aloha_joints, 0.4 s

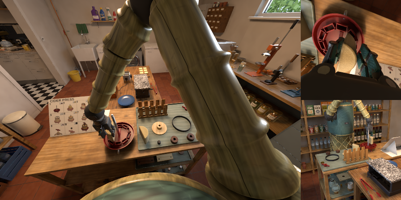R joints 137 -15 45 114 -52 -32 88, 528 207 160, 11 0 -99, -1 100 0, 49. Torso joints 664. Base. Head -8 40. Camera 135 -12 742, 76 -11 -64, -14 -99 0
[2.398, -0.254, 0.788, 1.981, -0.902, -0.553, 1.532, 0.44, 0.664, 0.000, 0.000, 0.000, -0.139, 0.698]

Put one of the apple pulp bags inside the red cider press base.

[2.397, -0.246, 0.777, 1.982, -0.902, -0.562, 1.518, 0.35, 0.664, 0.000, 0.000, 0.000, -0.137, 0.698]
